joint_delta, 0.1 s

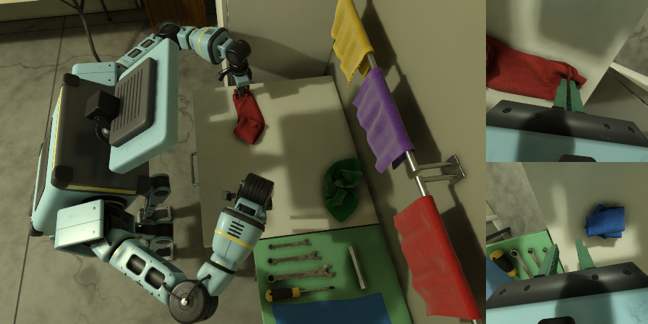R joints 139 48 -86 102 -79 102 -120, 524 -250 222, 0 -1 -100, 8 100 -1, 33. L joints 120 51 -74 95 89 -98 49, 565 294 137, 1 -7 -100, -10 99 -7, 4. Torso joints 252. Base. Camera 445 -549 1212, 6 44 -90, 99 -16 -1

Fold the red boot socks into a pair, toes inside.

R500499500499500500499500 L497494498498498502498502
